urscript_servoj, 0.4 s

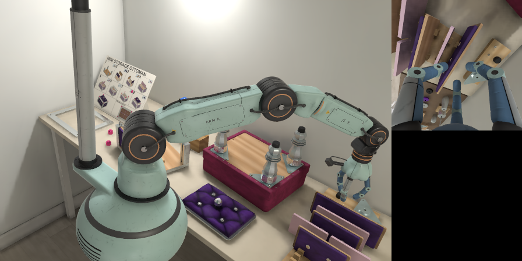R joints 41 63 48 3 66 -40, 513 -453 165, 0 0 -100, 100 -4 0, 40, tips 0 -28 147, 24 14 147, -24 14 146. Torso joints 321. Base. Camera -518 -605 903, 66 55 -51, 66 -75 6
servoj([0.7179, 1.1082, 0.8357, 0.0454, 1.1455, -0.6923])
rq_move(183)
set_thumb([0.000, -0.028, 0.147])
set_index([0.024, 0.014, 0.147])
set_middle([-0.024, 0.014, 0.146])
set_torso([0.321])
set_base([0.000, 0.000, 0.0000])

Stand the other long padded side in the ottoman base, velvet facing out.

servoj([0.7109, 1.1791, 0.8089, 0.0456, 1.0995, -0.6871])
rq_move(182)
set_index([0.025, 0.014, 0.147])
set_middle([-0.024, 0.014, 0.147])
